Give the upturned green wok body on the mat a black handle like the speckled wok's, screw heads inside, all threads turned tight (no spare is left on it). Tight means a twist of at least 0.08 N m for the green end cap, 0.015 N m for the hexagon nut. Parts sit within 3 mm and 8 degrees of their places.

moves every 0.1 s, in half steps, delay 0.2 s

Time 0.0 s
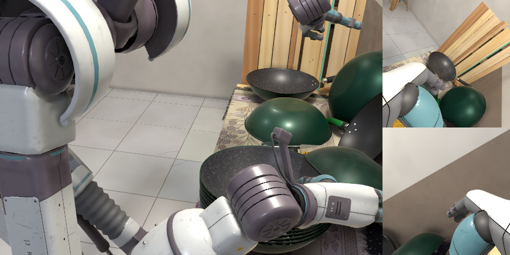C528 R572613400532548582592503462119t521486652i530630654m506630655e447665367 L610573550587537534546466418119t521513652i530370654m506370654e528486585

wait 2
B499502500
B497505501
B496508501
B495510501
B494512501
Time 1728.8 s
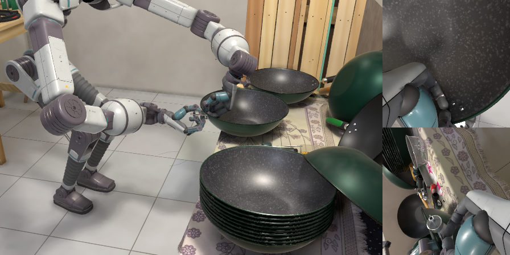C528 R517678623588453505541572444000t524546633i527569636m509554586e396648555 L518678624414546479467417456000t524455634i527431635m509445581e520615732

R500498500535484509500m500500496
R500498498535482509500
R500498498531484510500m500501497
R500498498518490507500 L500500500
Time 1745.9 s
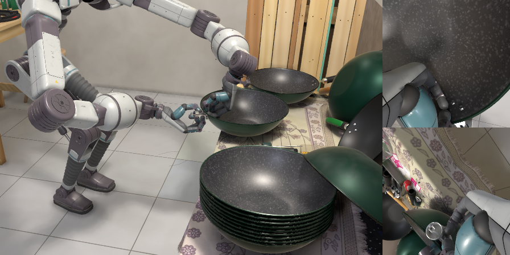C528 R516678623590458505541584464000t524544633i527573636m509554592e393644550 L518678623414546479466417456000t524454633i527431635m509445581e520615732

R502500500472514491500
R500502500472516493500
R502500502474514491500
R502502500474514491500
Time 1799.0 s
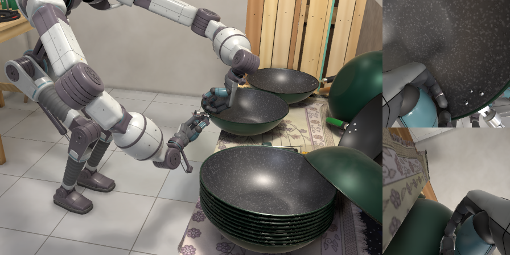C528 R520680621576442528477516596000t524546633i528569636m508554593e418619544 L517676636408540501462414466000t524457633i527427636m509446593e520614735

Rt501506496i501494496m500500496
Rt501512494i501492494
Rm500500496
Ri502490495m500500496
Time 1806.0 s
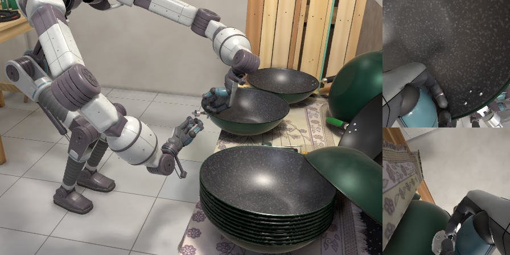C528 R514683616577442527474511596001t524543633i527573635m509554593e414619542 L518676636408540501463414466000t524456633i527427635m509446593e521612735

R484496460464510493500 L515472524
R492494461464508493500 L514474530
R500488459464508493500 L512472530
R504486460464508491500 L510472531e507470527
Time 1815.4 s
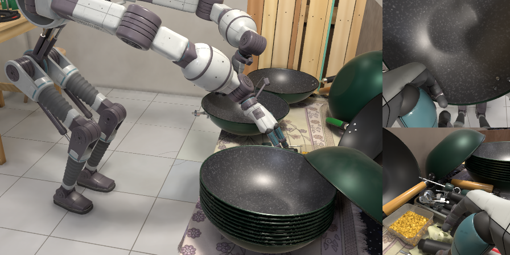C528 R586686578554584507513500401038t522529653i530587655m506587655e462581570 L525661650408539501463414466000t524456633i527427636m509446593e525597748

R504510501
R502510502
R502510500
R502512498
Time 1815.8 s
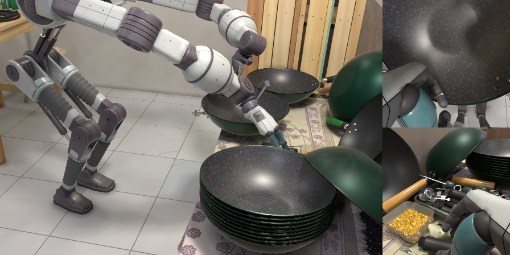C528 R587689578554584507513500401038t522529653i530587655m506587655e463583571 L525661650408539501463414466000t524456633i527427636m509446593e525597748

R502514498m500501500
R500500500m500502500
R498498498
Rm500503500
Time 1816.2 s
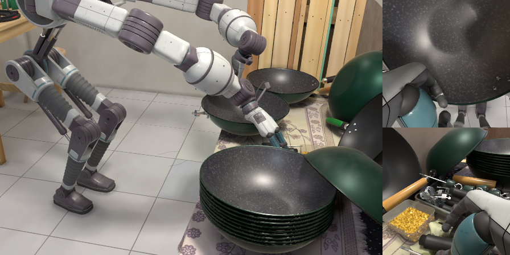C528 R587690579554584507513499401037t522529653i530587655m506586654e463584572 L525661651408539501463414466000t524456633i527427636m509446593e525597748

hold
hold
hold
Rt500501500i500498500m499502501
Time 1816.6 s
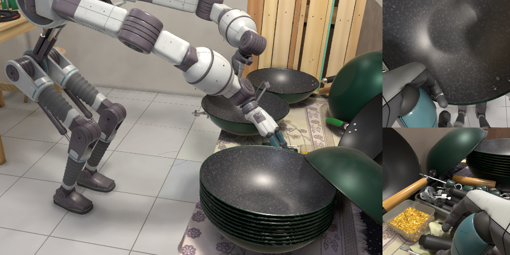C528 R587690579554584507513500401037t522529653i530587655m506587654e463583572 L525661651408539501463414466000t524456633i527427636m509446593e525597748

Rm499501501
R502502500502502500500t500507499i500495499m500499500
R502504502t501513497i500491498m500496499
R502508502t501515497i500490498m500495499
R500508500t500496501i500503501m500499501
R500506500t499491502m500502501
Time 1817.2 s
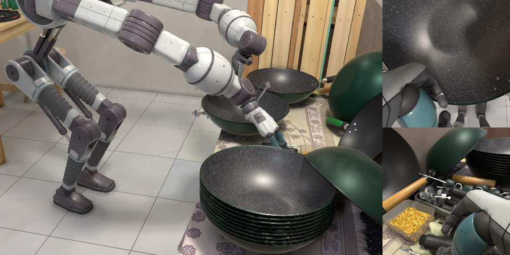C528 R587691579554584507512500401020t522540651i530578653m506583654e463584572 L525661650408539501463414466000t524456633i527427636m509446593e525597748

R500506500t499488502
Rt499495501m499503501
R500502500500500500500t500499501
Rt500501500
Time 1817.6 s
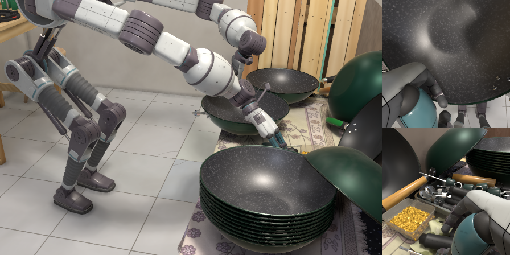C528 R587691579554584507512500401033t521531653i530584655m506584654e463585573 L525661651408539501463414466000t524456633i527427636m509446593e525597748

Rt500501500m499502500
R500500498
hold
hold
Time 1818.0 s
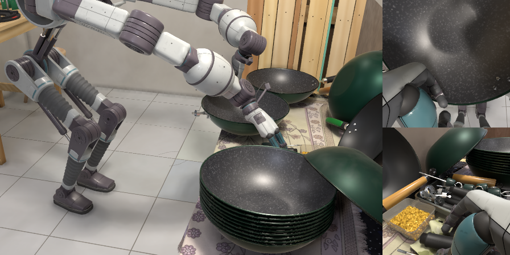C528 R587691579554584506512500401033t521531653i530585655m506584655e463585573 L525661651408539501463414466000t524456633i527427636m509446593e525597748

Rt500501500i500499500m500501500
Rt500504500i500495500m500497500
Rt500506500i500494500m500495500
Ri500494500
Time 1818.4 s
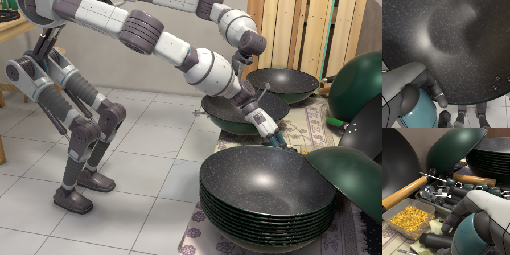C528 R587691579554584507512500401031t522532653i530583655m506584654e463585573 L525661650408539501463414466000t524456633i527427636m509446593e525597748

Rt500505500i500494500m500495500
R502500500t500499500i500494500m500499500
Rt500499500i500494500
Ri500493499m500500499
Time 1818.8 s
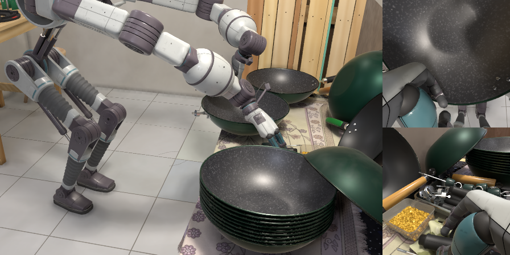C528 R587691579554584507512500401021t522536654i530576655m506580655e463585573 L525661650408539501463414466000t524456633i527427636m509446593e525597748

Ri500493500
Rt500507498i500497498m500498499
Rt500510498i500498499m500497500
Ri500498499
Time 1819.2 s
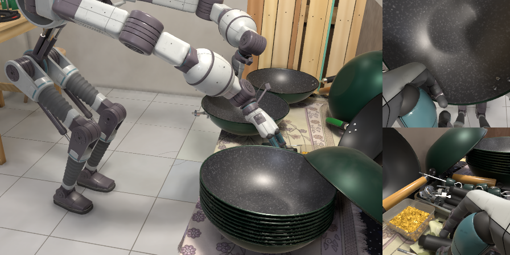C528 R587691579554584507512500401019t522535654i530570655m506579654e463585573 L525661650408539501463414466000t524456633i527427636m509446593e525597748

hold
Rt500505499i500496499m500496499
hold
hold
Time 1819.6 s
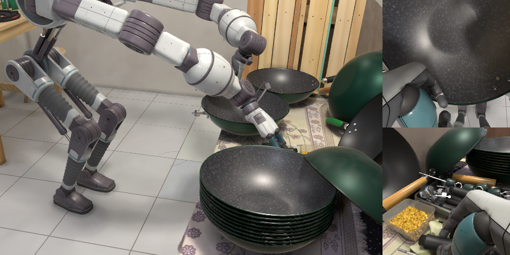C528 R587691579554584507512500401016t522538653i530570655m506579655e463585573 L525661650408539501463414466000t524456633i527427636m509446593e525597748

Ri500498499m500497499
R500502500t500502500i500499500m500499500
R500500498t501500500i500501500m500501500
R504498499500502508500t500499500e503506505
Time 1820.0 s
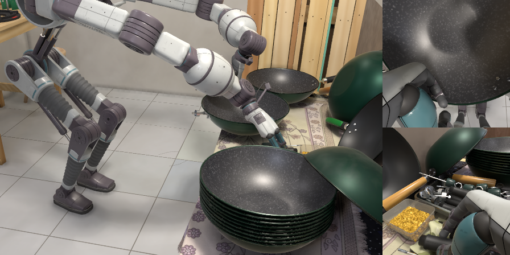C528 R587691579554584507512500401016t522538653i530570655m505579655e463584573 L525661650408539501463414466000t524456633i527427636m509446593e525597748

R511498502498502521500i500501500m500501500e510518518
R513500505497500525500t500499500i500502500m500501500e516516529
R514502507497500525500t500498500i500503500m500502500
R509504504499500516500t500494500i500508500m500505500
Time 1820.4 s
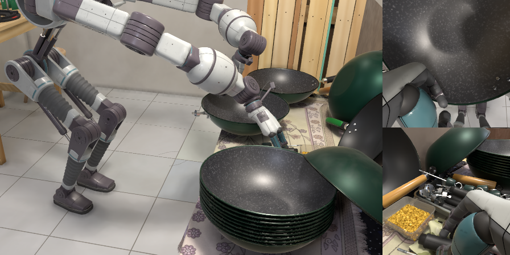C528 R589691579542591505512500401019t522537653i530572655m505581655e465587576 L525661650408539501463414466000t524456633i527427636m509446593e525597748

R503508504t499493500i500514500m500507500
R500510498i500516500m500505500
R500508500i500509500m500501500
Ri500501500m500498500
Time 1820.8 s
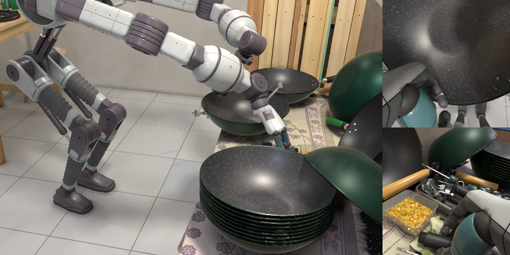C528 R589693579537593505512501401035t522530653i530584655m505587655e467588580 L525661650408539501463414466000t524456633i527427636m509446593e525597748

R500502500i500497500m500498499
hold
hold
Rt500501500
